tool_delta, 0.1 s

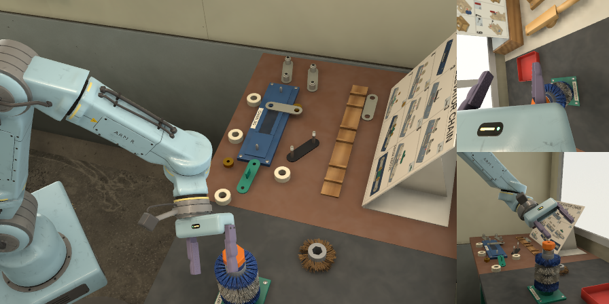R -137 818 452, 5 53 -85, -83 50 26, 72. Base. Camera 1056, -8 75 66, 99 10 0

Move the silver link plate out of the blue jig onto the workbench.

R452482494513493498500 B500500500
